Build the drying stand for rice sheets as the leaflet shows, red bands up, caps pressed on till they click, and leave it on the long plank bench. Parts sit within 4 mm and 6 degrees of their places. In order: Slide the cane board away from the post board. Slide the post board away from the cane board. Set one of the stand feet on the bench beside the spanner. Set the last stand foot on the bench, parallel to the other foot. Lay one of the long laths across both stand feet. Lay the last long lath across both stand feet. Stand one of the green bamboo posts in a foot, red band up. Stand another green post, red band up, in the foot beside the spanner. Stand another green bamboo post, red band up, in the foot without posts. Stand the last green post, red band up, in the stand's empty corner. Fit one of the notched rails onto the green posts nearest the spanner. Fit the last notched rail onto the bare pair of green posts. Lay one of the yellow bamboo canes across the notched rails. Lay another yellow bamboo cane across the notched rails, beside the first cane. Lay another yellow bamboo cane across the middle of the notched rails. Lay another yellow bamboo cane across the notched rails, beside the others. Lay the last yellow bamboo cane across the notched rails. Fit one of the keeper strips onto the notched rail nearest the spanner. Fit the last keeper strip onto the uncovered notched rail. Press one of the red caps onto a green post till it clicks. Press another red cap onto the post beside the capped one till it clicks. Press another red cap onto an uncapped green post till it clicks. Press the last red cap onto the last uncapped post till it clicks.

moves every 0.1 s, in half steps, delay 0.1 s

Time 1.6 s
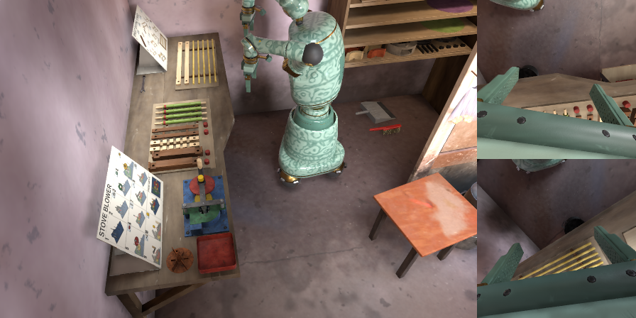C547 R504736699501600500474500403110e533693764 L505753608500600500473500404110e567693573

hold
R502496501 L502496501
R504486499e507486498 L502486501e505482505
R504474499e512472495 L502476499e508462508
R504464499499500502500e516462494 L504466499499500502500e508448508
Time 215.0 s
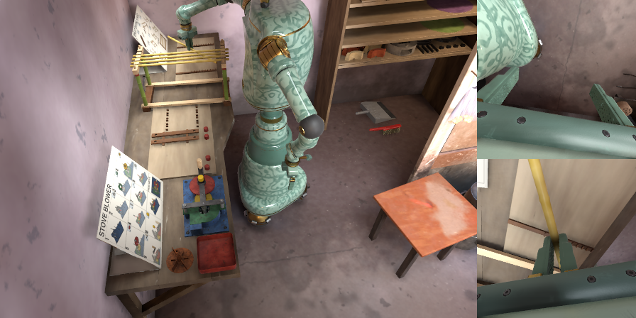C547 R415770730504600495576501565010e482695743 L544837527492600505506505400110e557718490

R502460499e503468497 L500460500e514460504
R499460498e503466497 L502458499e514460504
R500462500e501466498 L500462500e512462507
R500460500e503466497 L501460502e514460506
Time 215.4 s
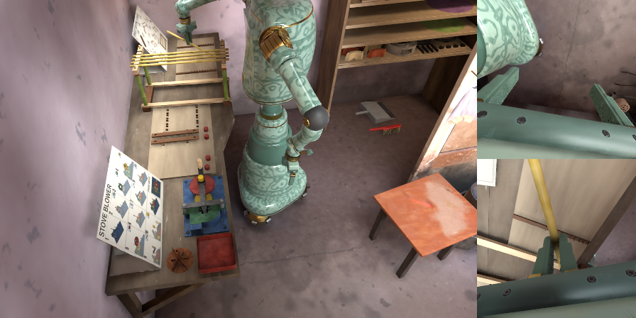C547 R415761730504600495576500565010e483687742 L544828527492600505506505400110e561708491

R500458500e503466497 L501458502e514460506
R502458499e503466497 L500458500e512458505
R500460500e501466498 L502460499e512460507
R500460500e501466498 L502460499e514460506
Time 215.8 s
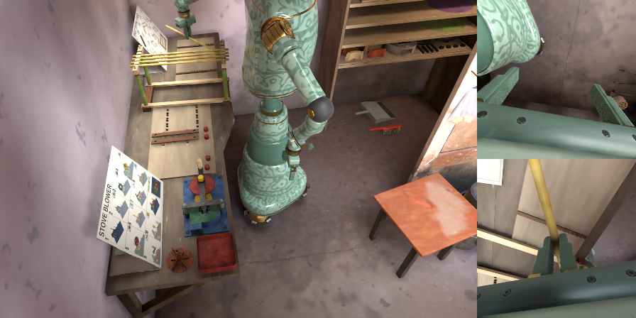C547 R415752730504600495576500565010e483680742 L544818527492600505506505400110e563699492

R500462500e501468498 L500462500e515462508
R500464500e501468496 L500464500e516464512
R500472500e501474496 L500474500e515470514
R500486500 L502486501e515484514
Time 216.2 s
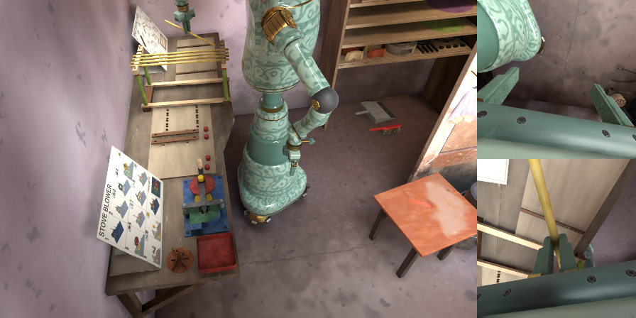C547 R415743730504600495576500565010e483672741 L544810527492600505506505400110e567691494

Le511496507
hold
hold
hold
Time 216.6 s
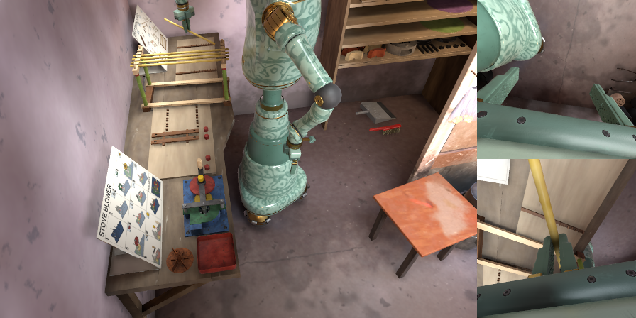C547 R415742730504600495576500565010e483671740 L544808527492600505506505400110e569689496

R502498499
R498492488500496500500
R490484468501486502500
R483472445501476502500
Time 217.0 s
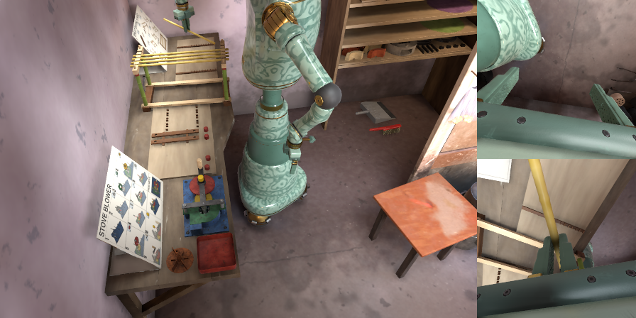C547 R415741728504600495574501567010e483671740 L544808527492600505506505400110e569689496

R476460428499470502500
R475458418499466504500
R480466414499466504500
R490474413499466504500
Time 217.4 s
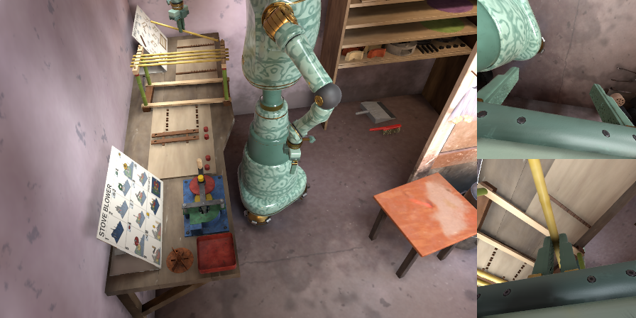C547 R410733712502600496556502583010e478672737 L544808527492600505506505400110e569689496

R499482415501464502500
R507486414502464501500
R510488415502464501500
R509492422502464499500
